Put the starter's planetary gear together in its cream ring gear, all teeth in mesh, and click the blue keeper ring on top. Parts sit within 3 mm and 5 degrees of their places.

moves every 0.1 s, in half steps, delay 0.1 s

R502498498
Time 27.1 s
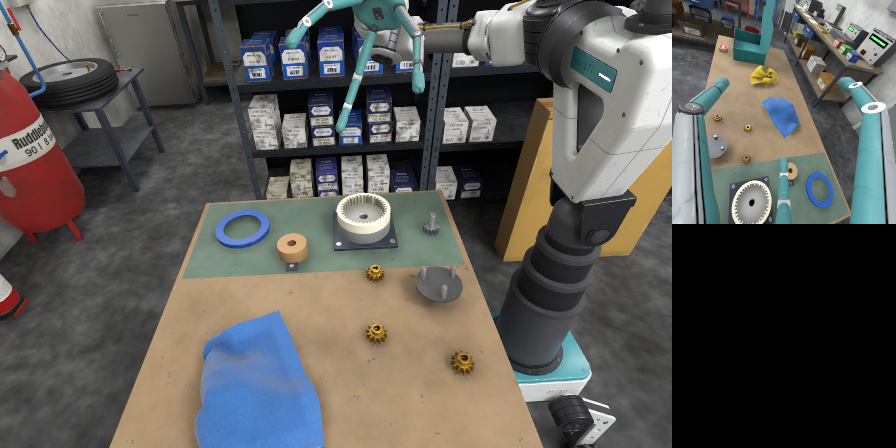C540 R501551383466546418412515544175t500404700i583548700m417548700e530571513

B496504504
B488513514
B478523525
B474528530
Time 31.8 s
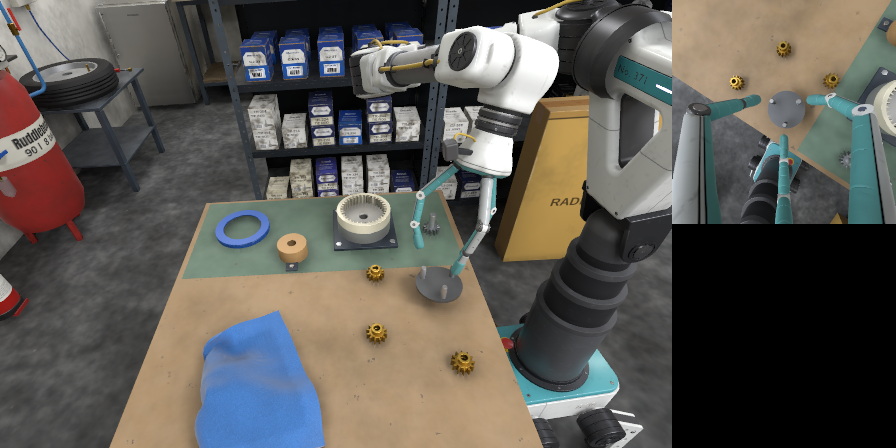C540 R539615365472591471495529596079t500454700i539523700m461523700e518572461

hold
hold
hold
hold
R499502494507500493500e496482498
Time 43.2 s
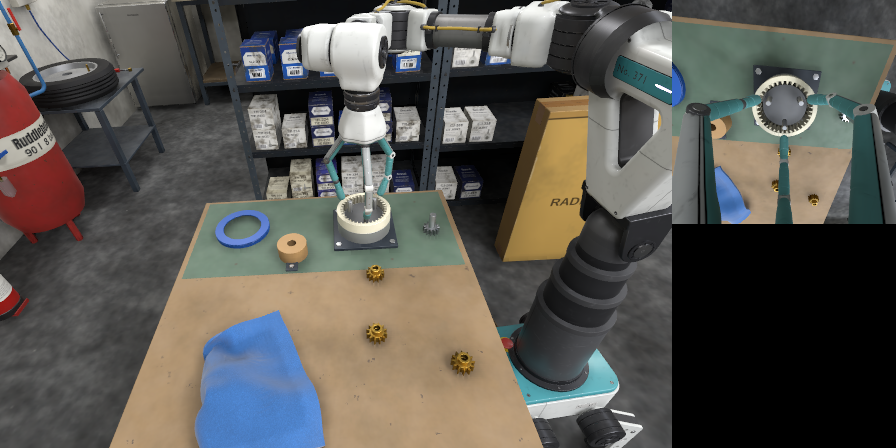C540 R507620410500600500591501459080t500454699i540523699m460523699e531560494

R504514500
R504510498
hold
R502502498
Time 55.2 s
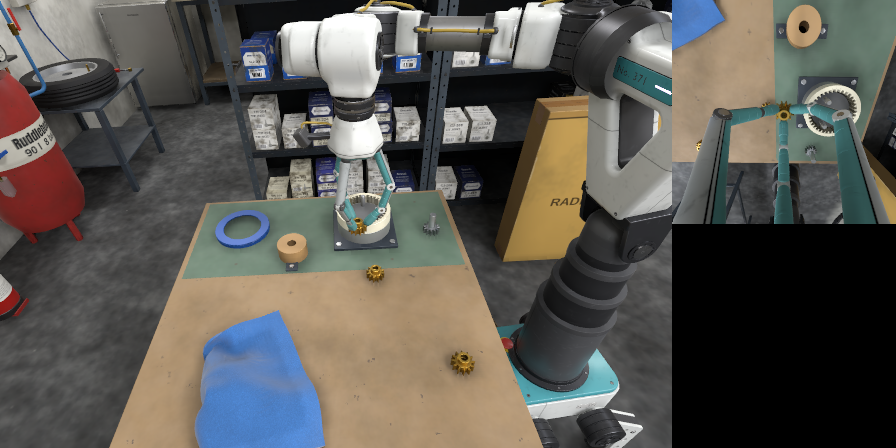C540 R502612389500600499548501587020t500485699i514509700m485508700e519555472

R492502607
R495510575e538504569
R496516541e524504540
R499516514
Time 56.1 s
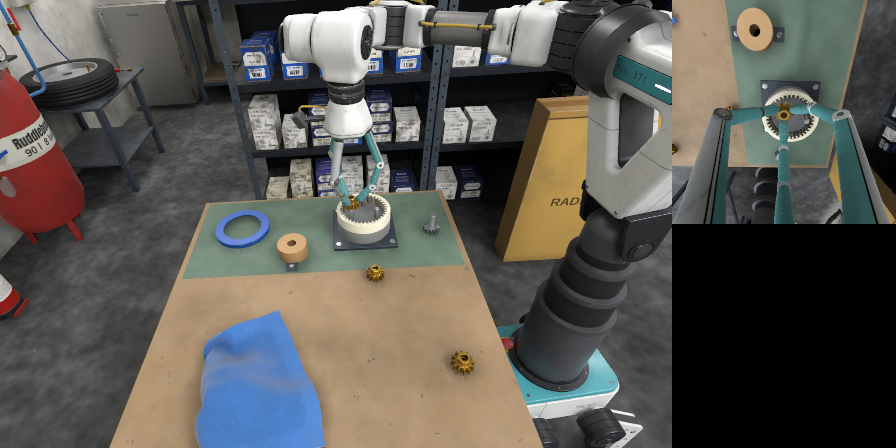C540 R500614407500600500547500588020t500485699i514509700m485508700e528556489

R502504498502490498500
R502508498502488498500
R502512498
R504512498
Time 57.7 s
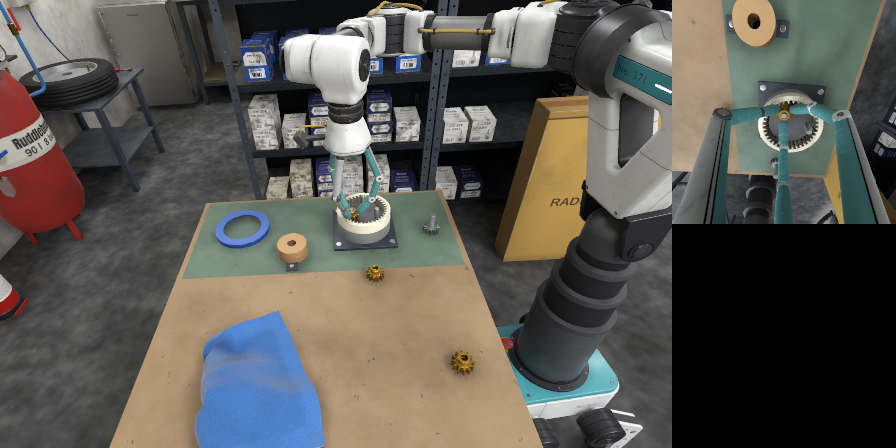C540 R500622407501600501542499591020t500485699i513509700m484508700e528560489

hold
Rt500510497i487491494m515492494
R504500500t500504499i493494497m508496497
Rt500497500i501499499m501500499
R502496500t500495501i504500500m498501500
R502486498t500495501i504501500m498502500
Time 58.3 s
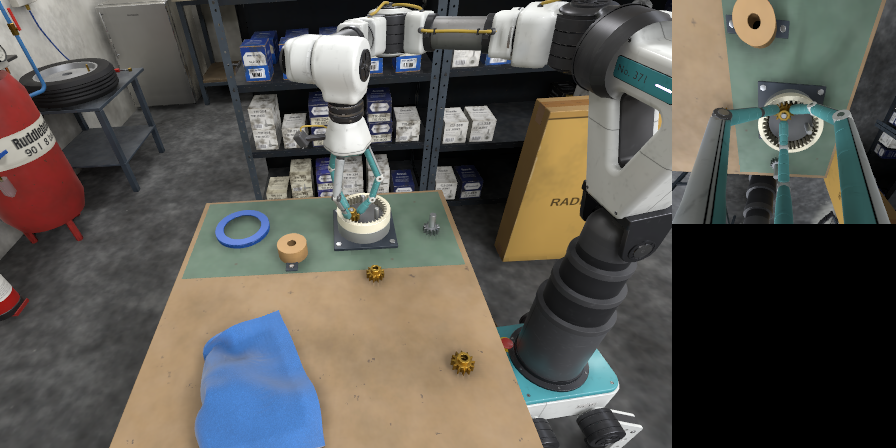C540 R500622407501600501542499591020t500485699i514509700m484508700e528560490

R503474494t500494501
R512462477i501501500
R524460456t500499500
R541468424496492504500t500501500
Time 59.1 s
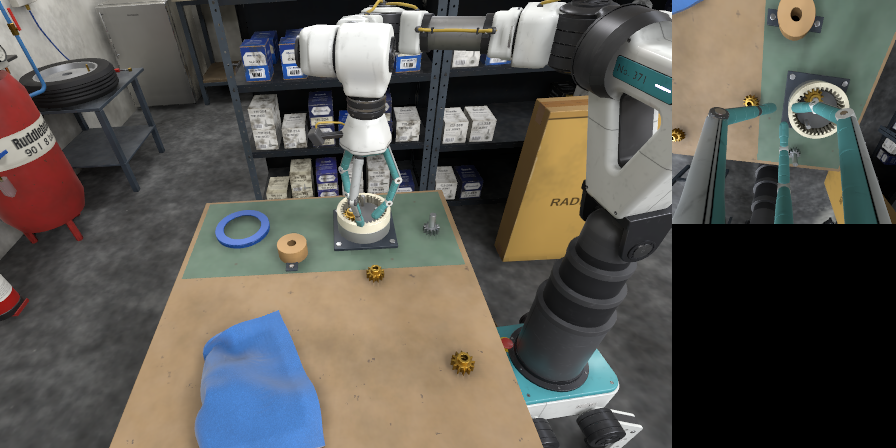C540 R508616392496600497536504593027t500480700i517510699m483510700e523558480

R573512371480468522500e474510432
R573516371480468522500e475512426
R573518371480468522500
R573520371480468522500
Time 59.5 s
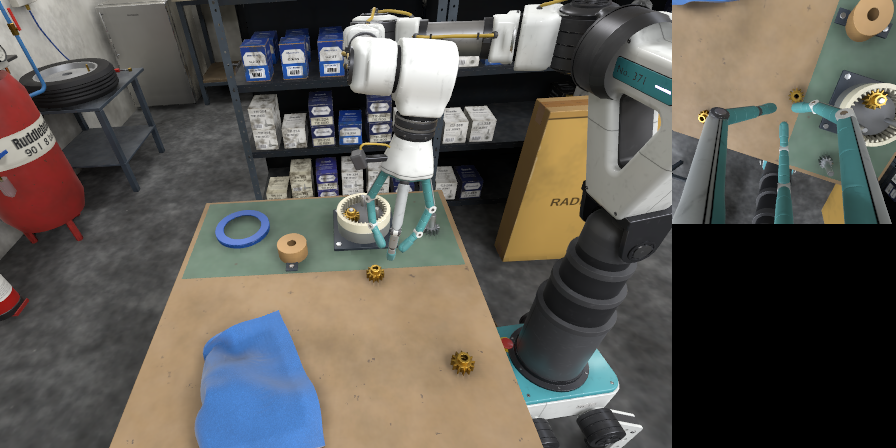C540 R518618370486598486519517597027t500480700i517510699m483510700e518559467

R571520373480468522500
R571522373480468520500
R569522375480470520500
R560520388484474518500
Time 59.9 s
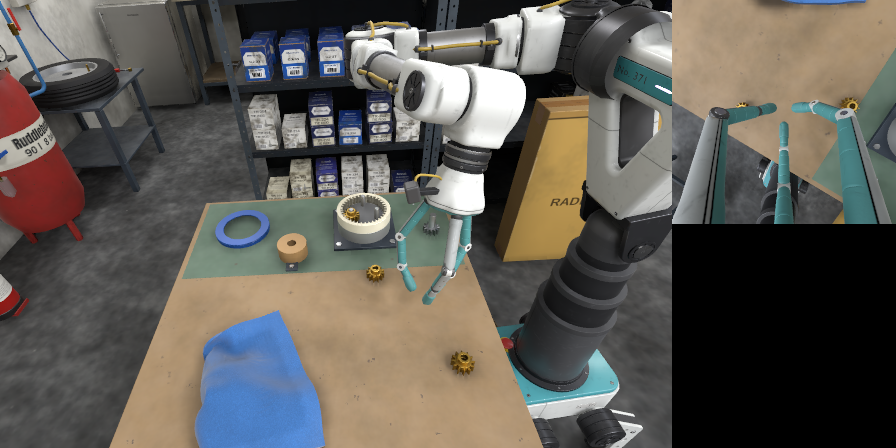C540 R529621348478593472498528596027t500480700i517510699m483510700e514562451

R552516405487480513500
R538512432491486509500
R526508455492490505500
R514504475
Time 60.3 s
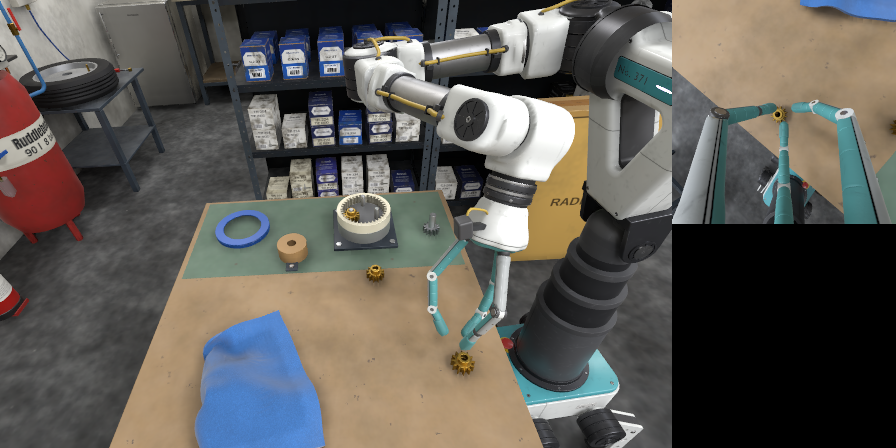C540 R537624331474589462484535592027t500480700i517510699m483510700e514565437

R507500489498498502500
R504500496
hold
hold
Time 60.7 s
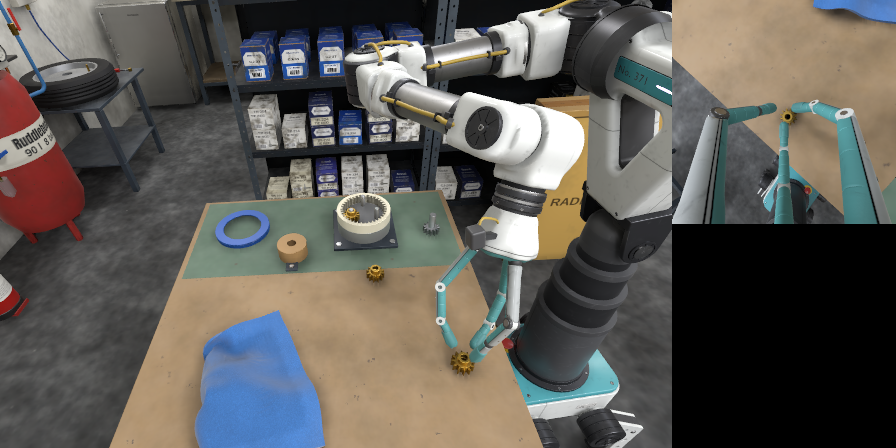C540 R539625328474588460481536591027t500480700i517510699m483510700e514565434

hold
R502500496508500495500
R499504494517500488500
R497506492527500484500
R497508492532500479500
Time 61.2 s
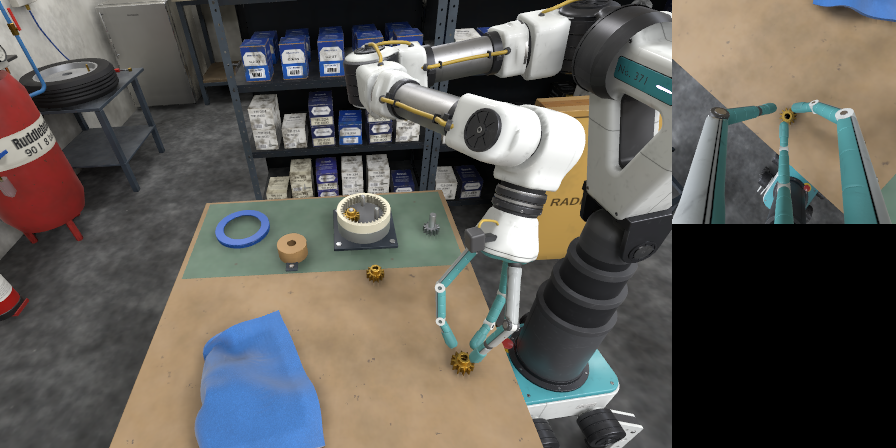C540 R539625328476590463482534592027t500480700i517510699m483510700e514565433

R497508492534500477500
R497508490536500477500
R497510490536500477500
R497510490534500479500
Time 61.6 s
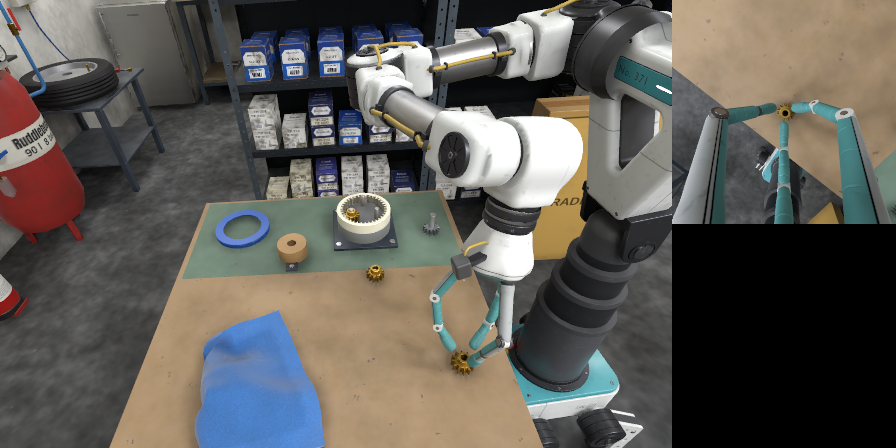C540 R539627328488597480485518597027t500480700i517510699m483510700e515564425

R499514492528500481500
R500516496521500486500
R502520498
R502522498506500497500
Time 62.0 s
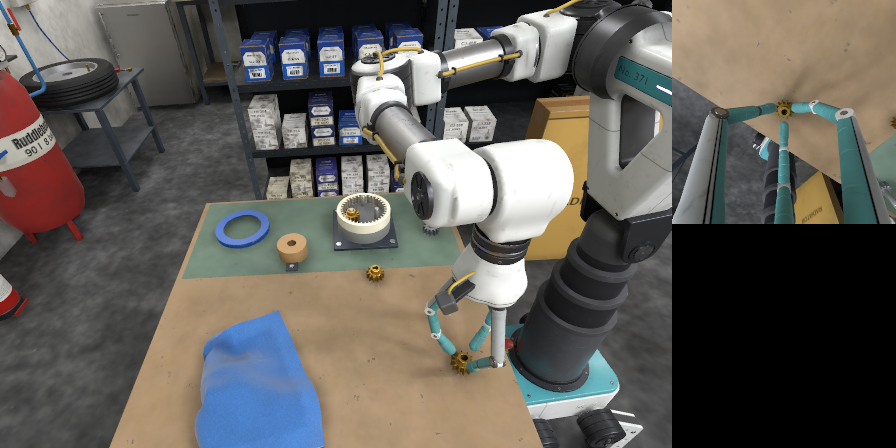C540 R539630328499600497486502599027t500480700i517510699m483510700e517564416

R502518498
R502512498
hold
hold
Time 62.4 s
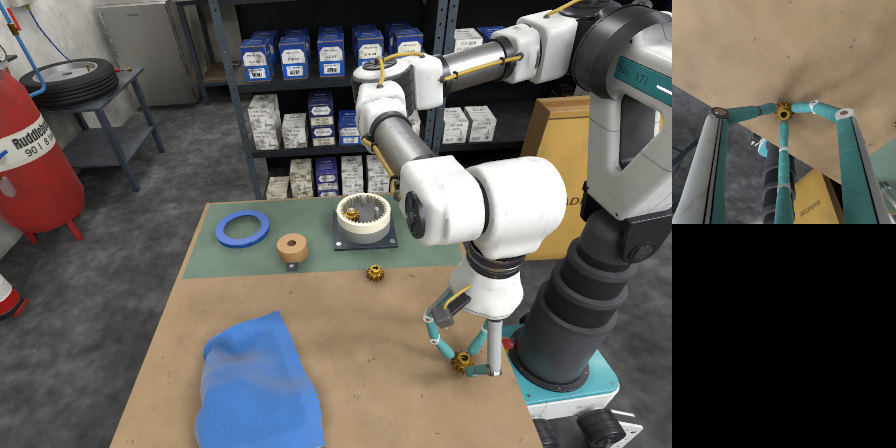C540 R539633328500600500486500599027t500480700i517510699m483510700e517565414

hold
Rt500503500i498499500m503498500
Rt500505500i496497500m505497500
Rt500505500
Rt500505500i496497500m505497500
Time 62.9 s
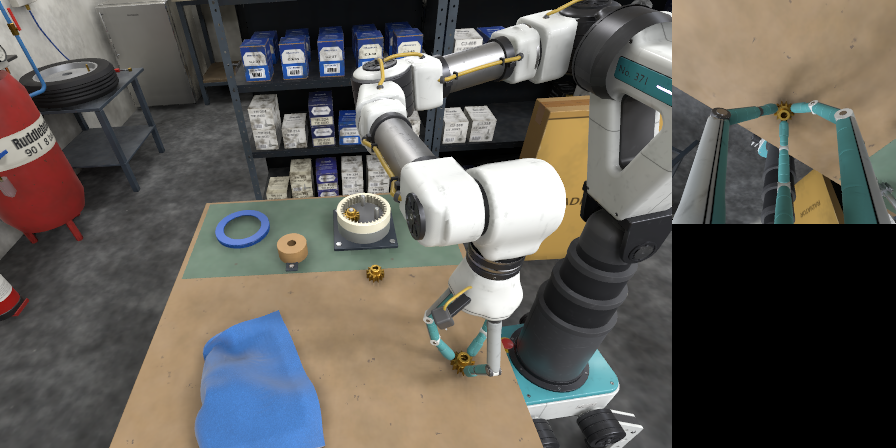C540 R539633329500600500486500599022t500483700i516509699m485509700e517566415

Rt500502499i498499499m503498499
Rt500506498i492496497m508495497
Rt500510496i487493495m513492494
Rt500512496i484492494m516491494
hold
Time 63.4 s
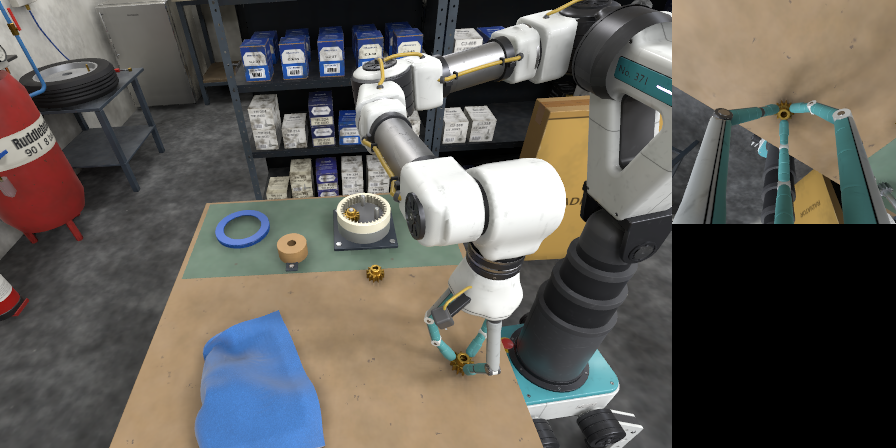C540 R539633329500600500486500599020t500485700i515508700m486509700e517566415

R502492500t500508497i489494496m511493496
R502480500
R499464510
R494450525
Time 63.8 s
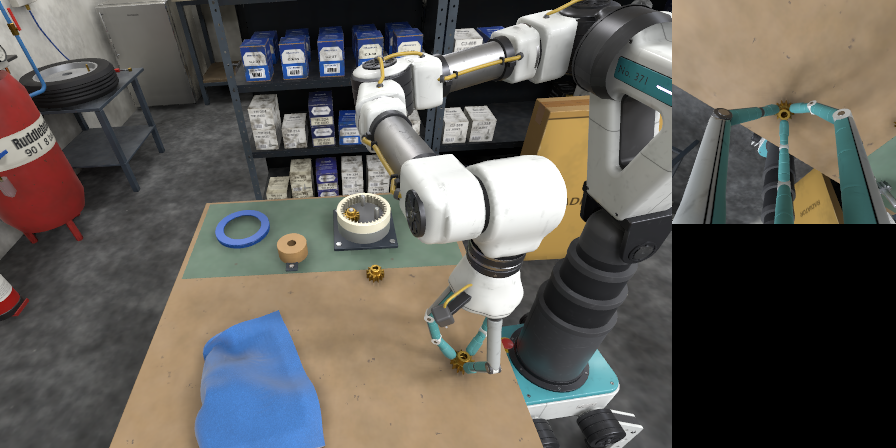C540 R539632329500600500486500599020t500485699i515508700m486509700e517565415

R483440554
R471438583502502500500t500510497i487493495m513492495
R463442604t500511497i486492495m514491494
R460450616500504500500t500512496i485492494m516491493
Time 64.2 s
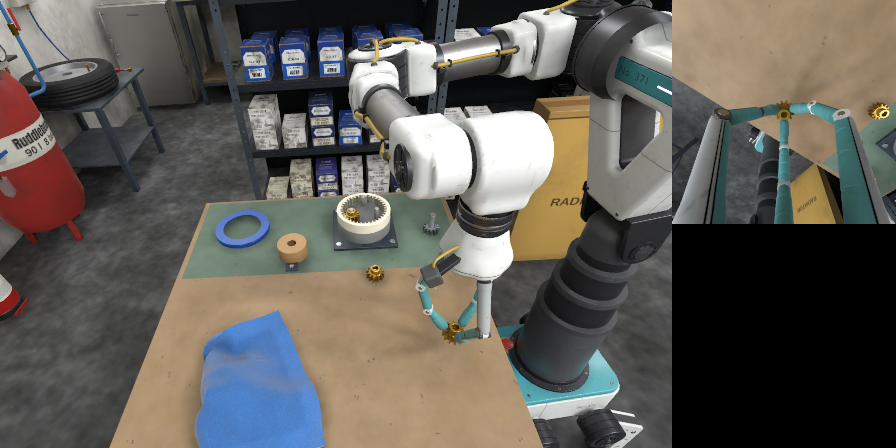C540 R536623338500600500487500599020t500485699i515508700m486509700e515561422

R459460622500504500500m516491494
R459466622
R459472624502504500500
R459474624
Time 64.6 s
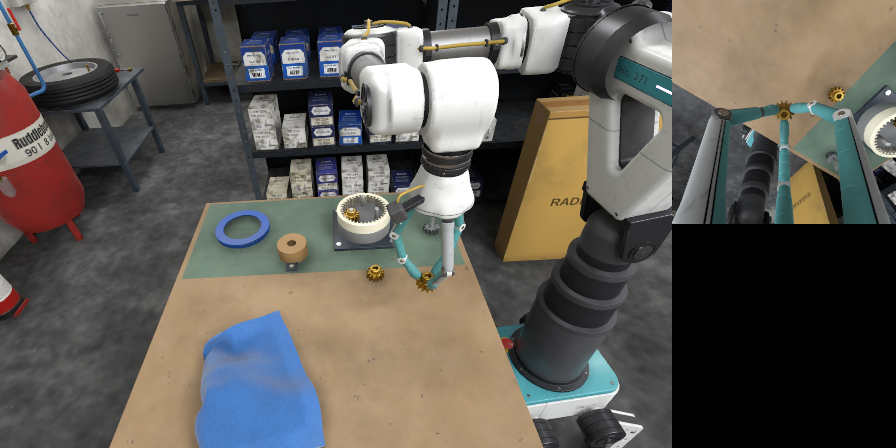C540 R528617358500600499489501599020t500485699i515508700m486509700e514558442

R459476624502504500500
R459480624502504500500
R459482624502504500500
R457484624502504500500
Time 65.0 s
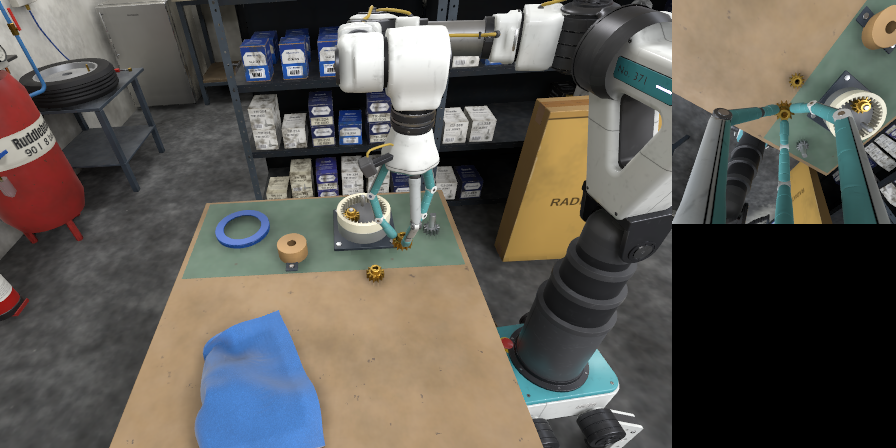C540 R521613378500600500491500600020t500485699i515508700m486509700e517557463

R457488624502504500500
R457490624502504500500
R459494624
R459496622500504500500
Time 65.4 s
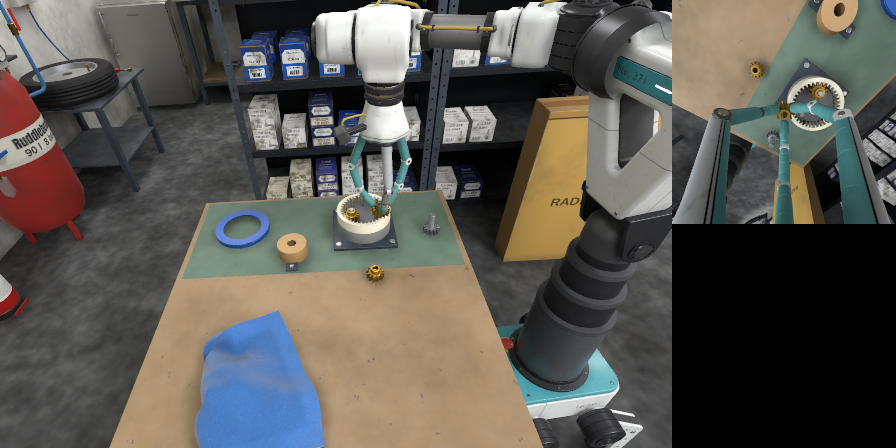C540 R514612399500600500493500600020t500485699i515508700m486509700e524557483

R466502608
R472508585
R485514552502502500500
R492516523
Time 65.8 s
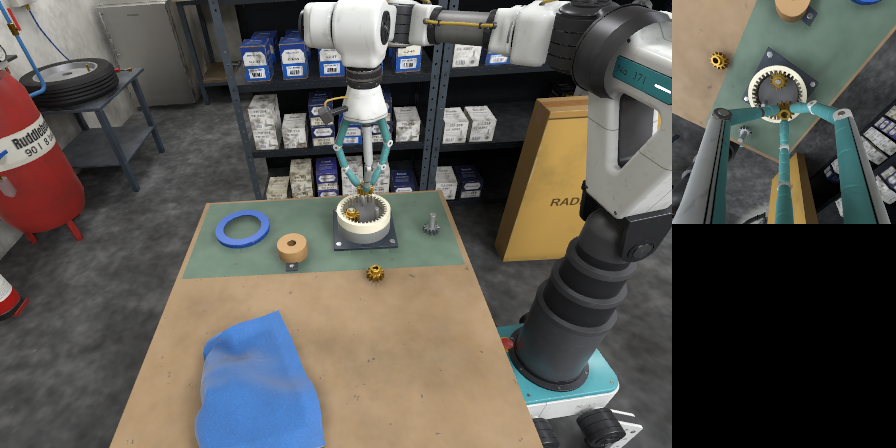C540 R508612416500600499495501600020t500485699i515508700m486509700e534558498

hold
hold
R502500498
hold
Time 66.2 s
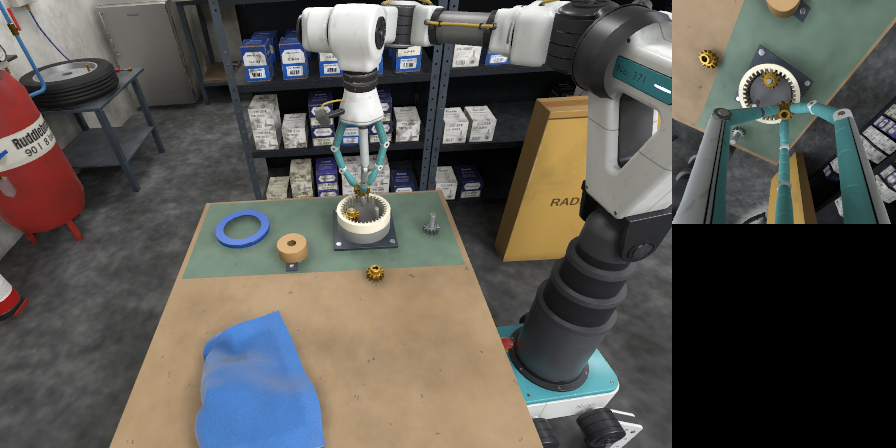C540 R507615418500600500495500600020t500485699i515508700m486509700e535559500

hold
R504500498
R506504495502500502500
R506508495502502504500e505498506
R506510495
R504510498
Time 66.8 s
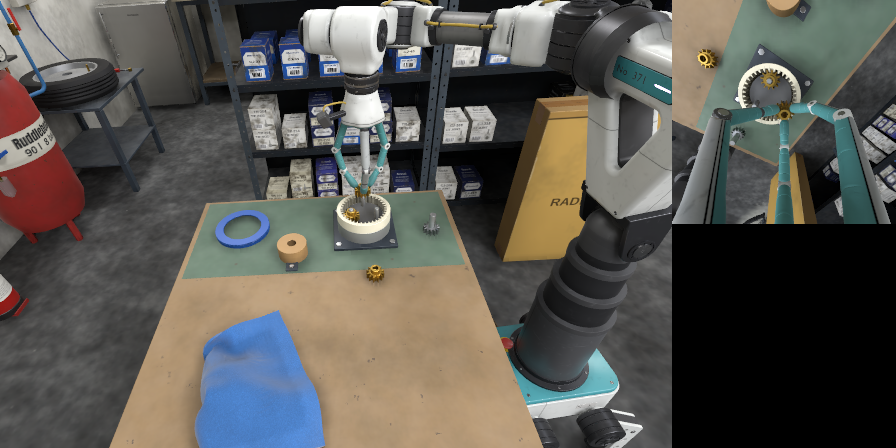C540 R507616418500600501495499600020t500485699i515508700m486509700e535559500

R502512498500500500500
R502514498
R502514498
R502512498
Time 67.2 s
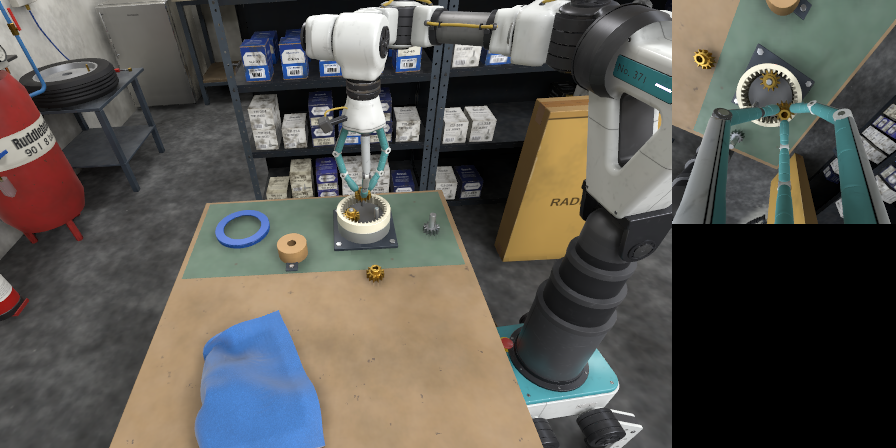C540 R507618418499600501496499600020t500485699i515509700m486509700e535559500

R502512498
R502512498
R504512498
R504512498
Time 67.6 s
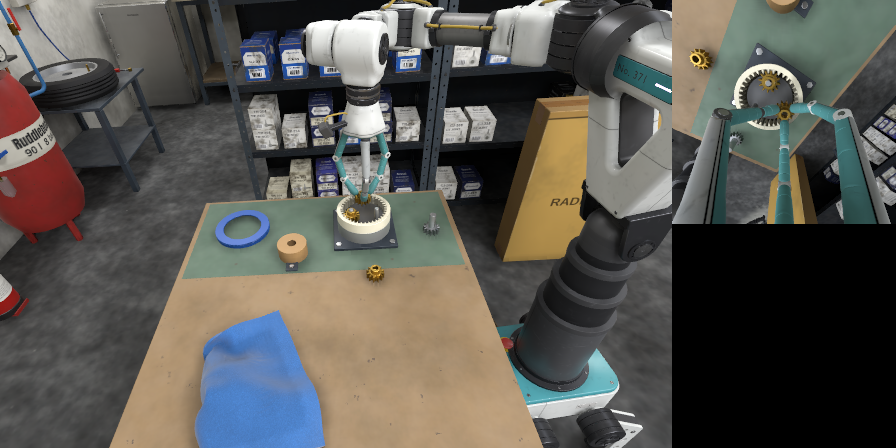C540 R507620418499600501496499600020t500485699i515509700m486509700e536560500

R502512498
R502510498
hold
R502498498
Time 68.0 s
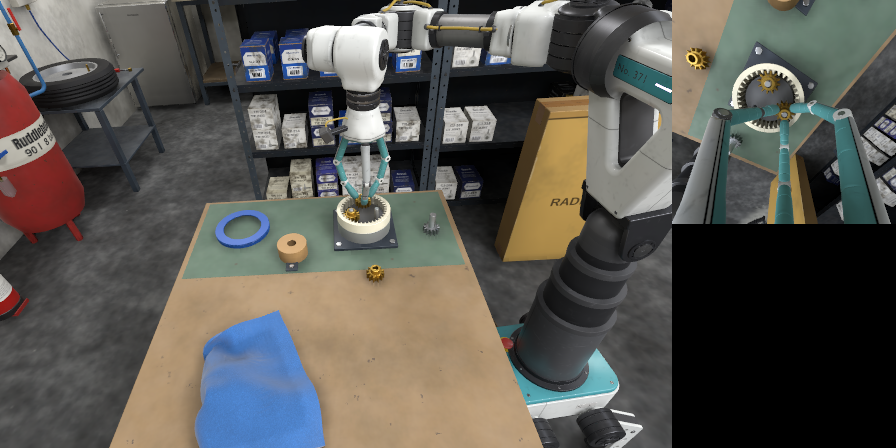C540 R507622418499600501496499600020t500485699i516508700m486509700e536561500

hold
hold
hold
hold
hold
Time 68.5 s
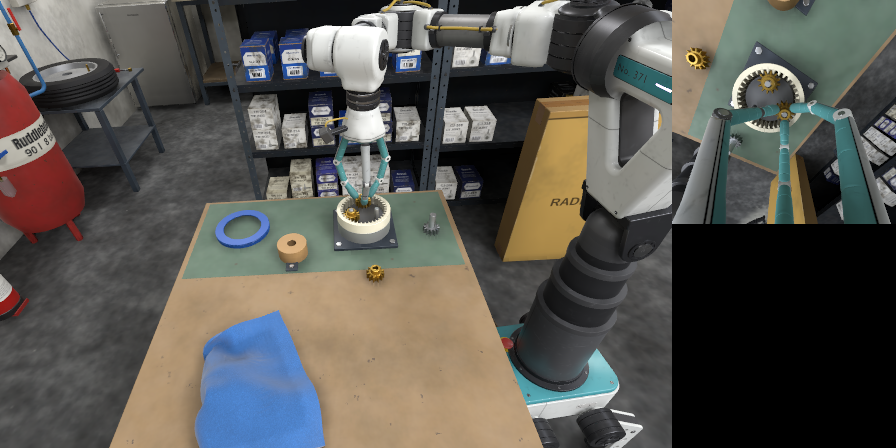C540 R507622418499600501496499600020t500485699i516508700m486509700e536561500

R502496500t500511496m514491494
Rt500505498i490495496m509494496
R502494500t500499500i498499499m501499499
R502492498t500495501i502501500m497501500
R502484498i502502500
R504474496
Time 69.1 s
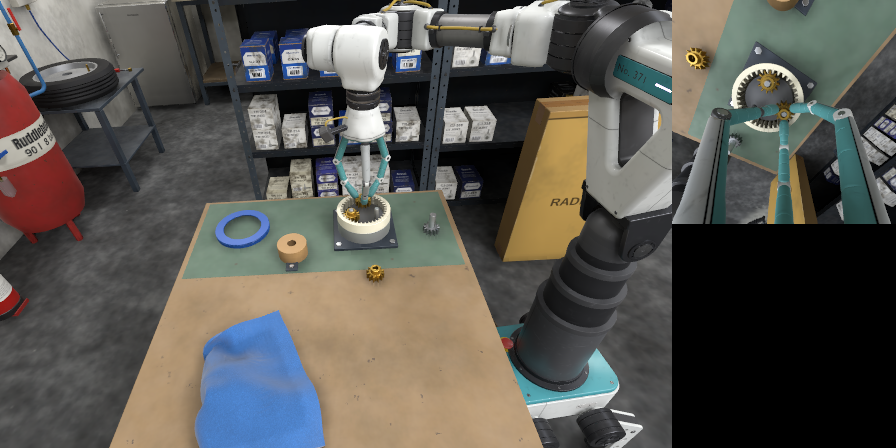C540 R507622418499600501496499600021t500483699i515508699m486508699e536561500

R505458488500500502500
R507450471496500504500
R513460439491502513500
R518480410484502522500
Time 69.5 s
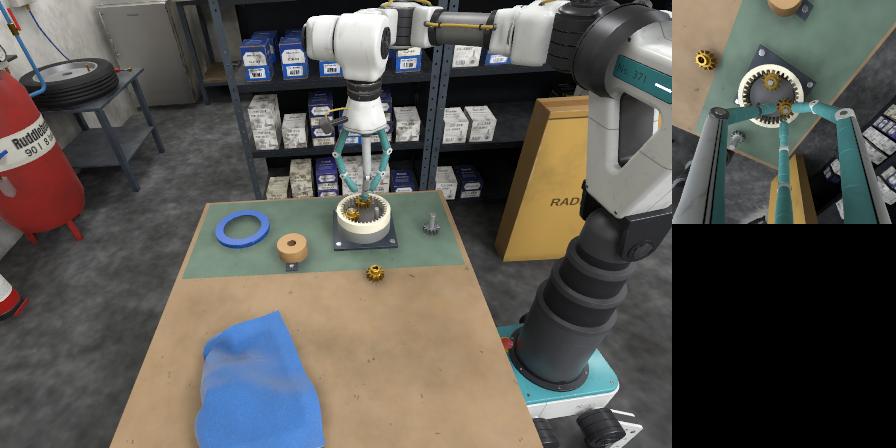C540 R507617416498600500496499600027t500480700i517510700m483510700e535559499

R522504390479504530500
R526522383475504534500
R526534383475504536500
R526540387475504536500
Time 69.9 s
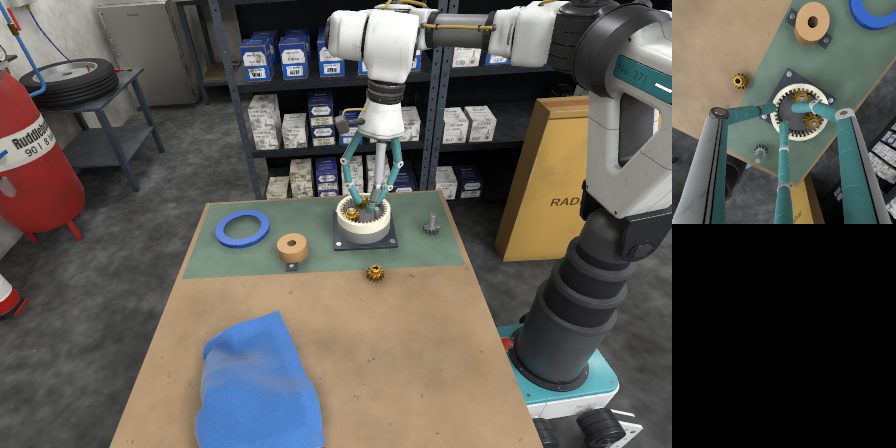C540 R509616400484598491497509600027t500480700i517510700m483510700e530560493

R523540400477502530500
R520534414480502526500e480528462
R515526438486502517500
R510518457491500511500
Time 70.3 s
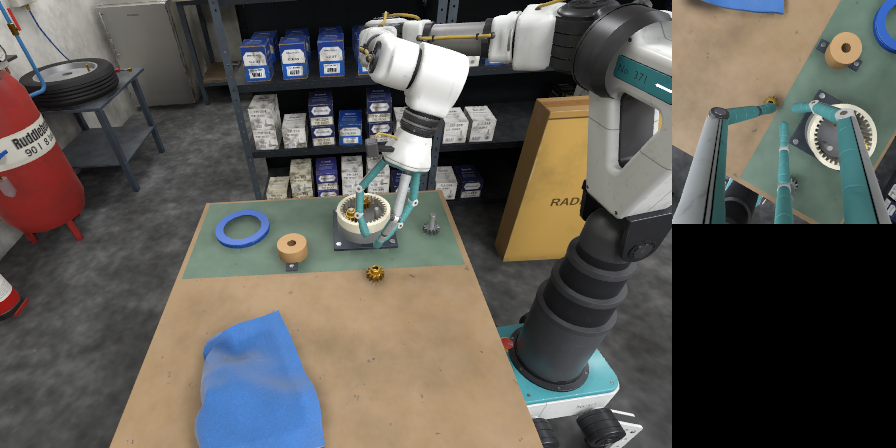C540 R511622383466592479496521598027t500480700i517510700m483510700e526565485

R506510477
R505504490498500502500
hold
hold
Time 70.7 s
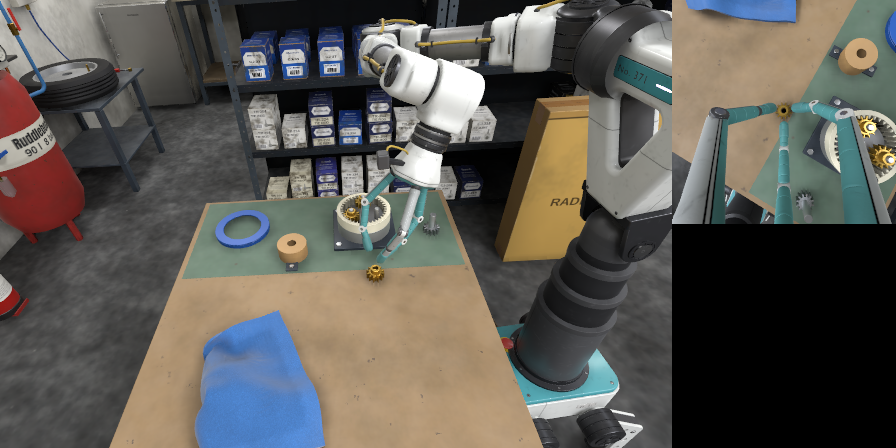C540 R512624377462589476496524597027t500480700i517510700m483510700e524567481

hold
R497500494505500493500
R493502493511500485500
R489504489516500476500
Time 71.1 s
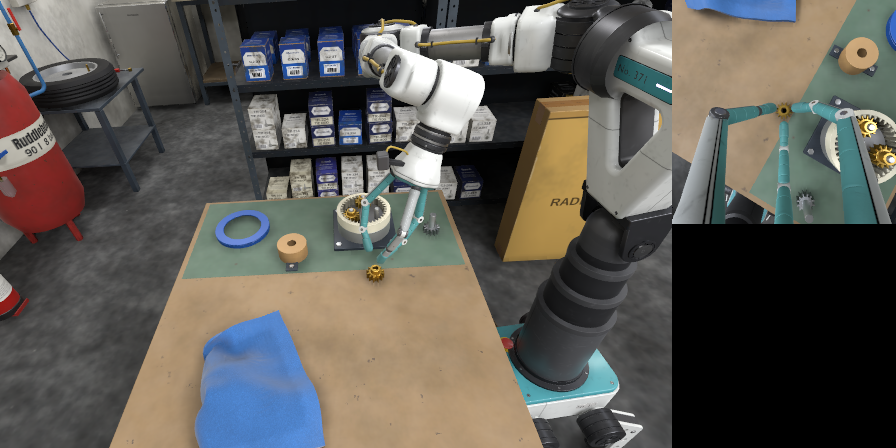C540 R512624377463590477496524597027t500480700i517510700m483510700e524567481

R487506489519500470500
R487508487521500466500
R487508487521500466500
R489510487521500466500
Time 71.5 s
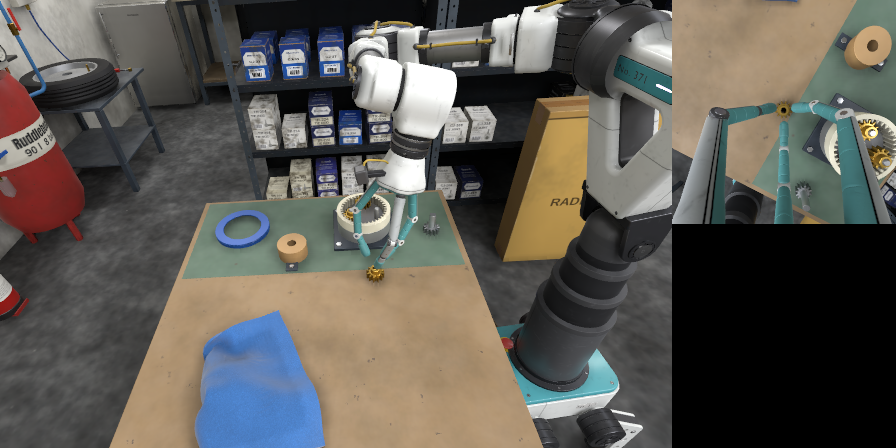C540 R511626376479597487499513599027t500480700i517510700m483510700e521566474

R491510491521500466500
R493516493518500472500
R495520494512500481500
R500522496507500489500
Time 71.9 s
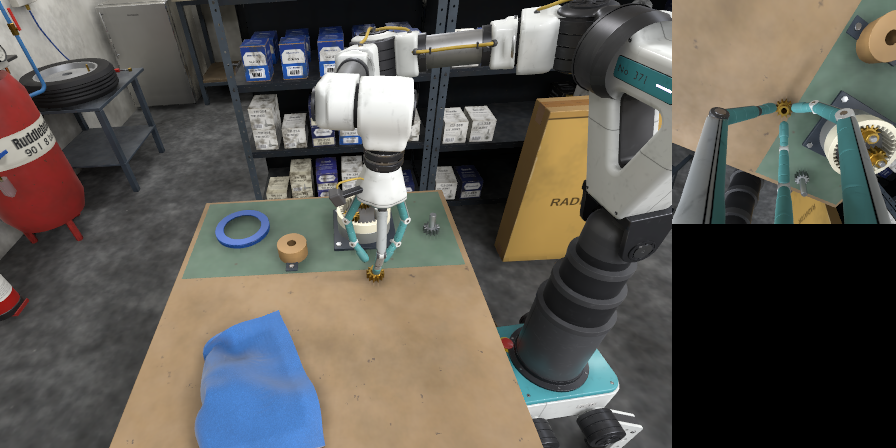C540 R510629376497600498501502600027t500480700i517510700m483510700e518566466

R502520498
R502516498
R502512498
hold
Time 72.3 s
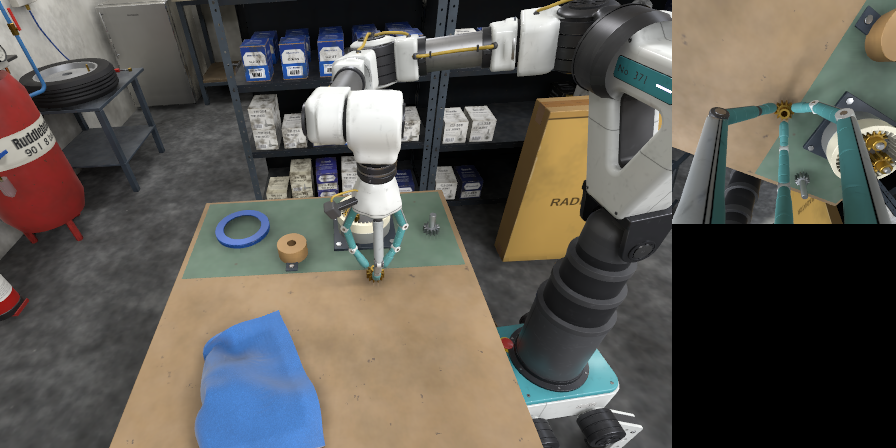C540 R510632376500600500501500600027t500480700i517510700m483510700e518568463

hold
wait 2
Rt500506500i496497500m505497500
hold
Rt500506500i496497500m505497500
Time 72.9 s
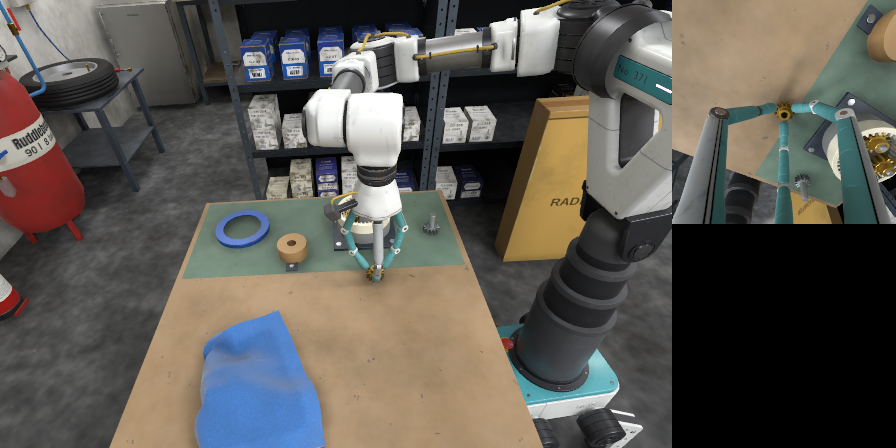C540 R510633375500600500501500600025t500481700i517510700m484509700e518569463

Rt500501499i498500499m502499499
Rt500505498i493497497m507496497
Rt500510496i488494495m512493495
Rt500512496i484491494m516491494
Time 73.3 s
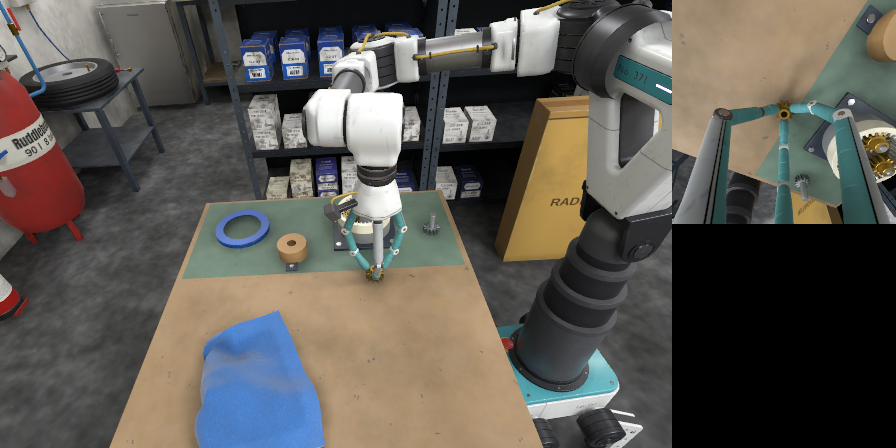C540 R510633375500600500501500600020t500485699i515508700m486508700e518569463

hold
R502494500
R502486500
R502472502
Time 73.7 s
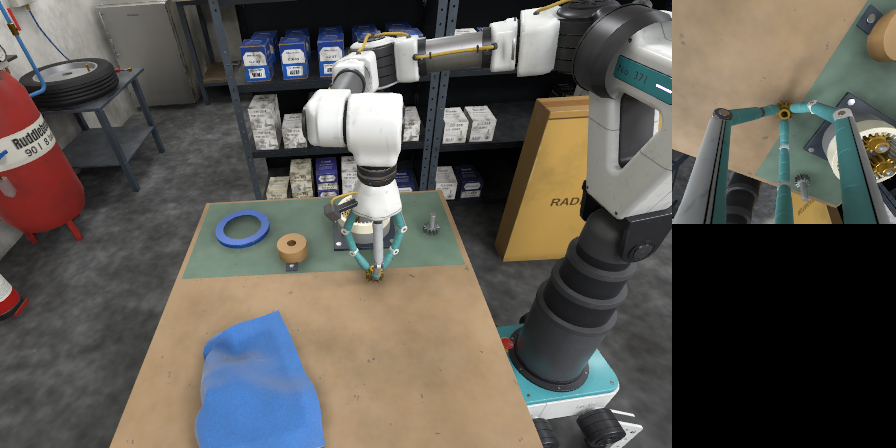C540 R510633375500600500501500600020t500485699i516508700m486509700e518569463

R502454504
R506436520500498500500
R508420541500496500500
R510416565500494500500
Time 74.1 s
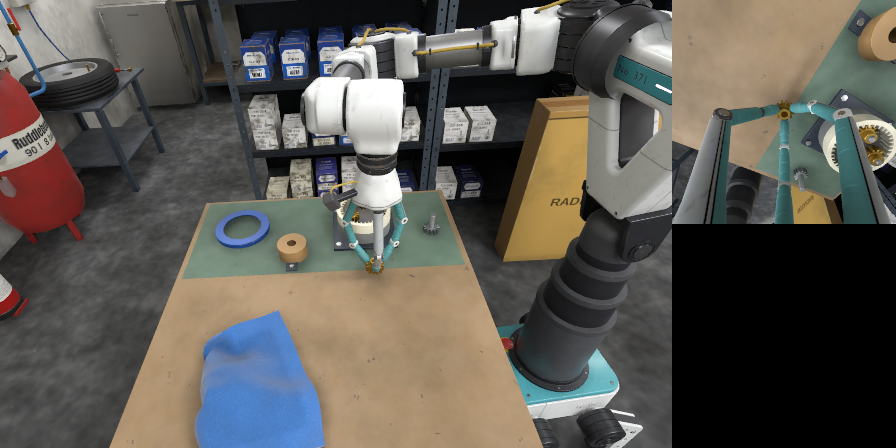C540 R510627377500600500500500600020t500485699i516508700m486509700e518566464

R512422587500492500500e528456584
R513436601502492500500e537444599
R514450611502492500500e548450608
R514470605e551470602
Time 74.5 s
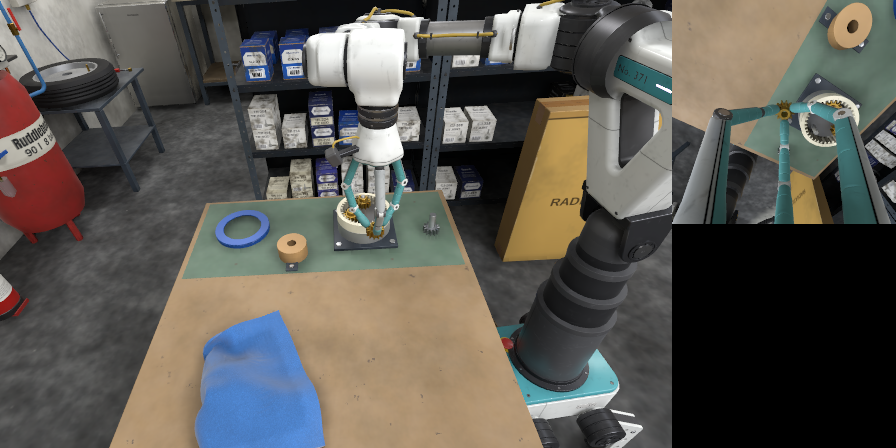C540 R511615389500600500497500600020t500485699i516508700m486509700e521558476

R512490587500496500500e548492584
R509506559
R507514532502498500500
R505514512
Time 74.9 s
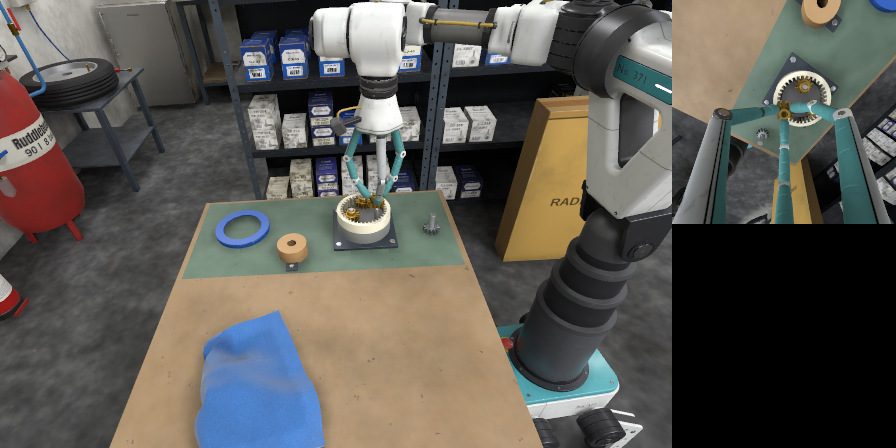C540 R513612405499600499494501600020t500485699i516508700m486509700e529555491

hold
R502502498
hold
hold
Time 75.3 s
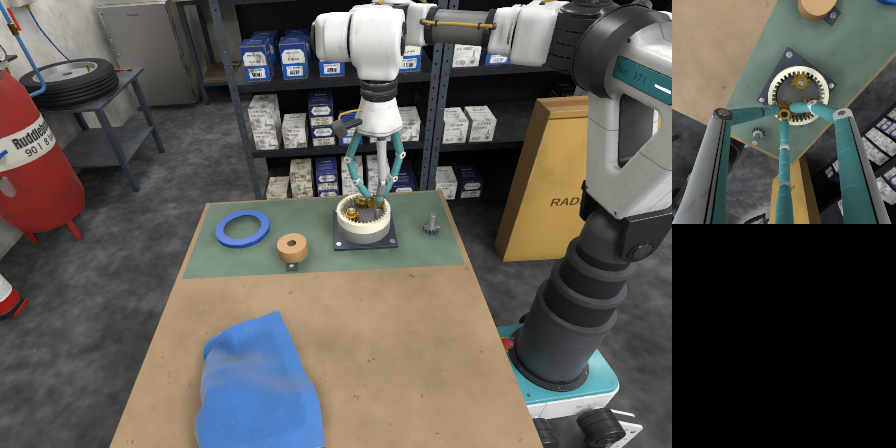C540 R513614407500600500493500600020t500485699i516508700m486509700e529556492

R502500498
R504502498
R504504498500502500500
R504504498
R504506498500504500500
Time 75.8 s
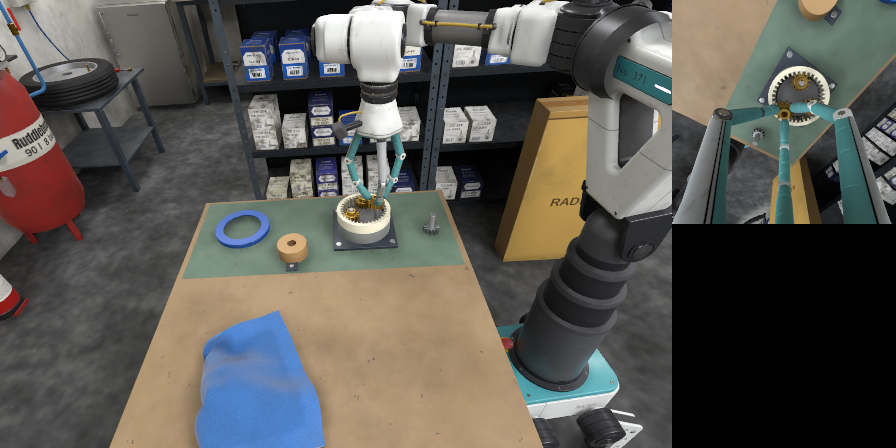C540 R513615406500600500494500600020t500485699i516508700m486509700e529556492

R504508498
R504510498
R502510498
R502510498
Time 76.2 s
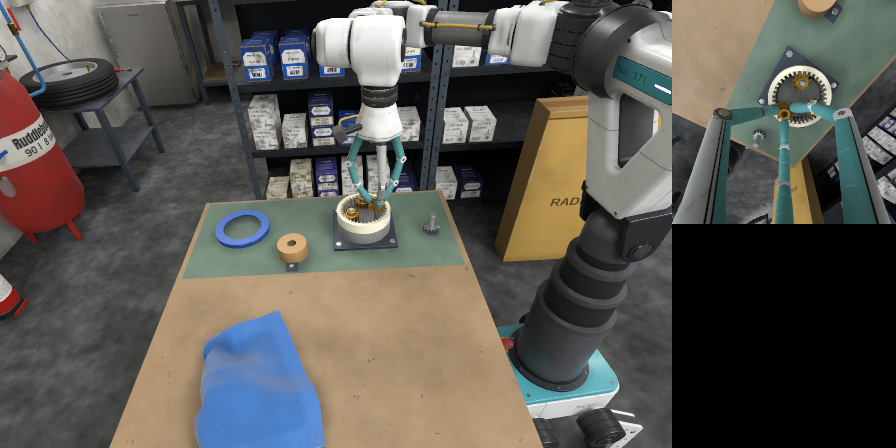C540 R514617406500600500495500600020t500485699i516508700m486509700e529557492

R502510498
R502510498
R502510498
R502510498
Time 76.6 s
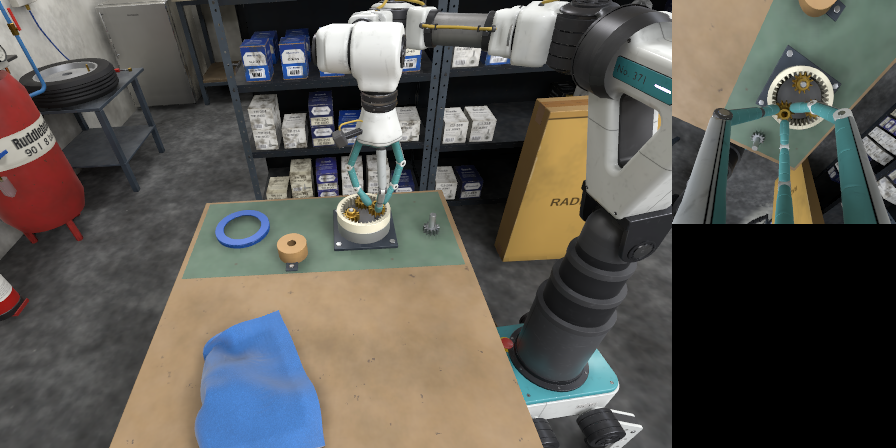C540 R514619406500600500495500600020t500485699i516508700m486509700e530558492

R502510498
R502510498
R502510498
R504510498
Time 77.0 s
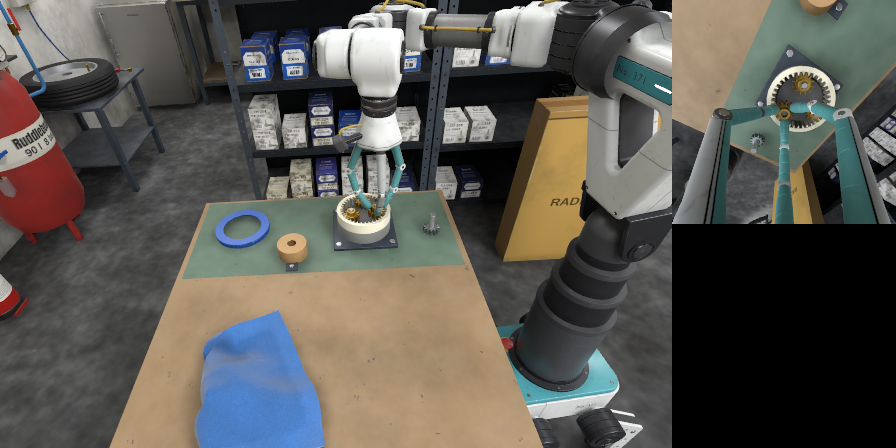C540 R513621406500600500495500600020t500485699i516508700m486509700e530559492

R504510498
R502508498
R502504500
R502502500
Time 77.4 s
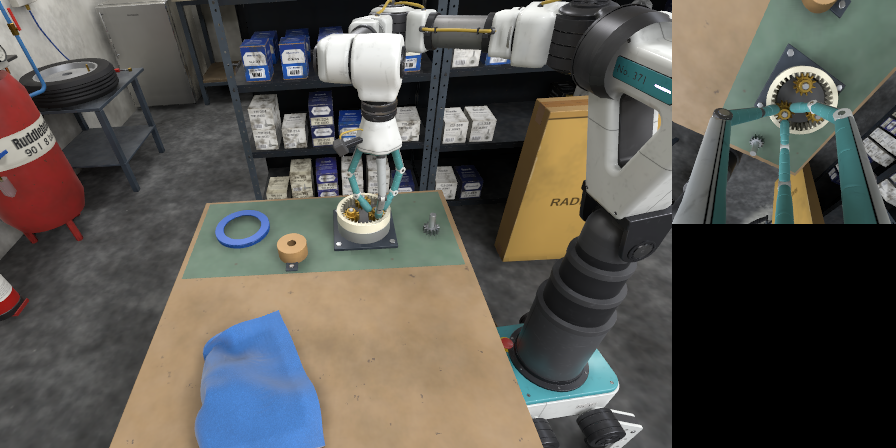C540 R514622406500600500495500600020t500485699i516508700m486509700e530560492

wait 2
Rt500510497i485493495m513491495
R502500498t500504498i491496497m507495497
R502498498t500497500i498500499m499499499
R502496498t500495501i501502500m496501500
R502488498t500494501m496501500
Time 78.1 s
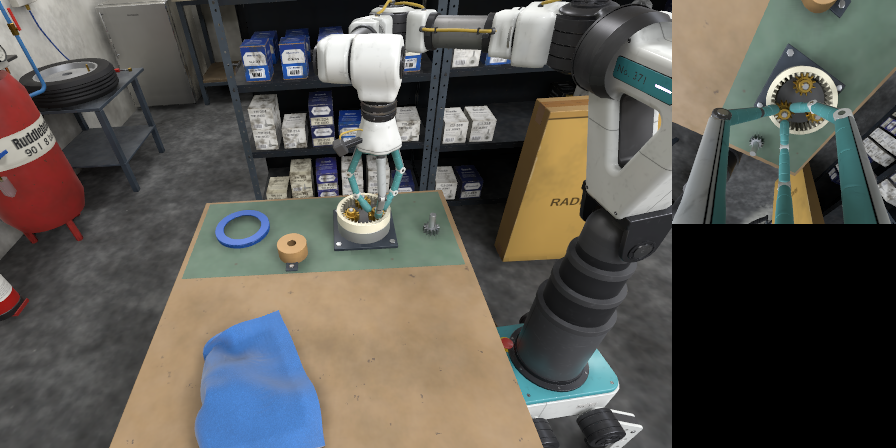C540 R513623406500600500495500600020t500485699i516508700m486509699e530560492

R506478497t500494501i502502500
R516468499
R532464499498504502500t500501500
R560474499498512502500
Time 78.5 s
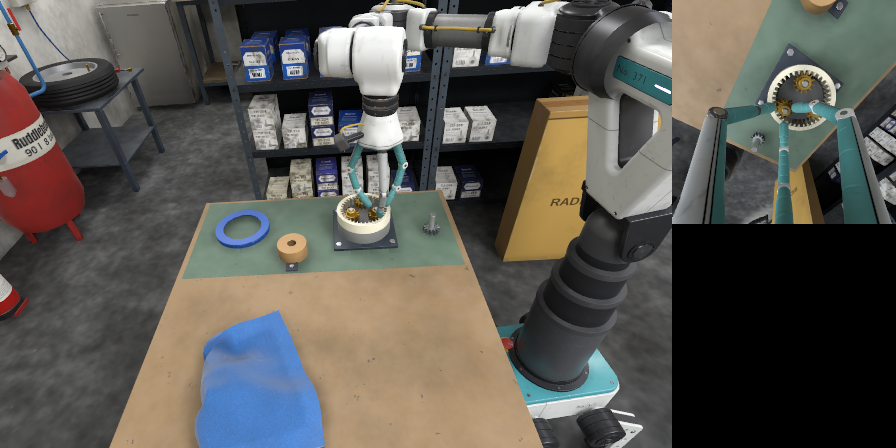C540 R515619406500600500495500600028t500479700i517510699m483510700e530559492

R586488498498522502500
R604502497498528502500
R610510496498530502500e509502513
R600514497498528502500
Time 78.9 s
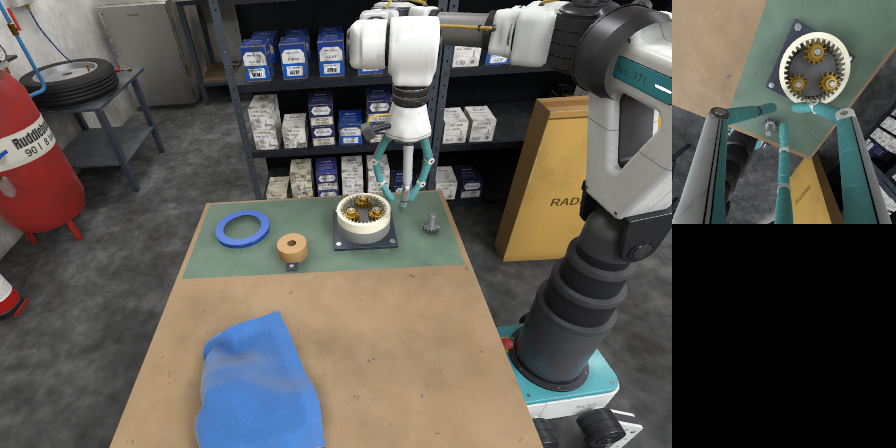C540 R528618406498600499507501600027t500480700i518510699m482510700e531558494

R584514498498524500500
R560510499498516500500
R540506498500510500500
R524502498
